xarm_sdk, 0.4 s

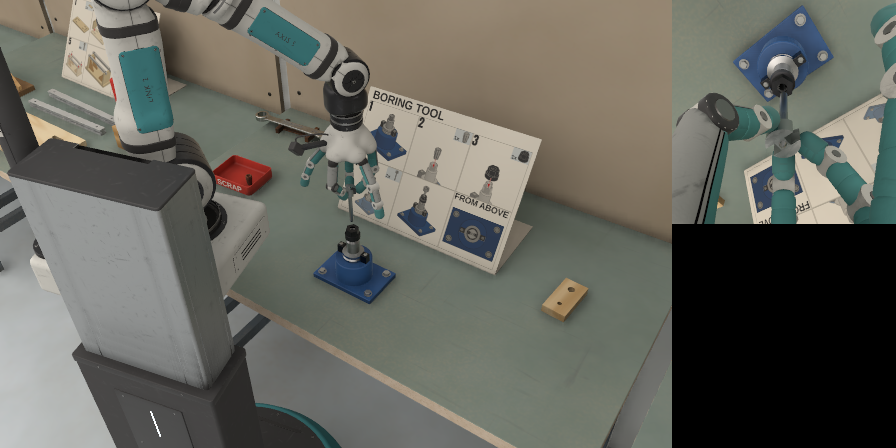R 287 -224 1059, 0 0 -100, 97 -25 0, 20, tips 0 -19 145, 89 -29 145, 10 14 145, -10 14 146, -89 -29 145. Base. Camera -689 -634 1864, 70 32 -64, 38 -92 -5
arm.set_servo_cartesian([286.8, -223.5, 1059.2, -180.0, 0.1, 75.2])
arm.set_gripper_position(105)
arm.move_thumb(0.0, -18.7, 145.4)
arm.move_index(88.9, -28.7, 145.0)
arm.move_middle(10.3, 13.7, 145.1)
arm.move_ring(-10.5, 14.0, 145.8)
arm.move_little(-89.2, -29.0, 144.9)
base.move(0.0, 0.0, 0.0)

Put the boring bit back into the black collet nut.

arm.set_servo_cartesian([285.4, -224.4, 1049.0, -180.0, 0.1, 75.2])
arm.set_gripper_position(27)
arm.move_thumb(0.0, -5.9, 138.5)
arm.move_index(88.5, -28.6, 145.1)
arm.move_middle(4.6, 5.1, 139.4)
arm.move_ring(-5.3, 5.0, 140.6)
arm.move_little(-88.9, -28.8, 145.1)
base.move(0.1, 0.1, 0.0)
